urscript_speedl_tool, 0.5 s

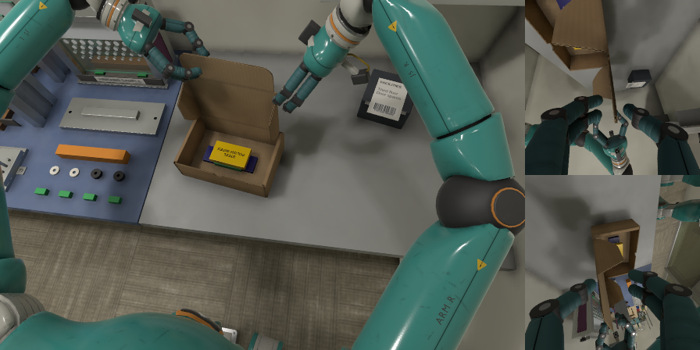R 10 465 387, -52 85 2, -35 -19 -92, 44, tips 0 -31 145, 12 30 146, -12 30 147. L -170 458 467, 77 61 -19, 35 -16 92, 28, tips 0 24 145, 12 -21 146, -12 -22 146. Base. Camera 1505, -8 90 42, 100 8 0

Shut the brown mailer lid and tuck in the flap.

speedl(in_tool([-0.002, -0.001, 0.000, 0.00, 0.00, 0.00]), a=5) # right
rq_move(166) # right
set_thumb([0.000, 0.000, 0.000]) # right
set_index([0.000, 0.000, 0.000]) # right
set_middle([0.000, 0.000, 0.000]) # right
speedl(in_tool([-0.016, 0.004, 0.022, 0.00, 0.00, -0.07]), a=5) # left
rq_move(214) # left
set_thumb([0.000, -0.008, 0.000]) # left
set_index([0.000, 0.007, 0.001]) # left
set_middle([0.000, 0.009, 0.000]) # left
set_base([0.000, 0.000, 0.000])
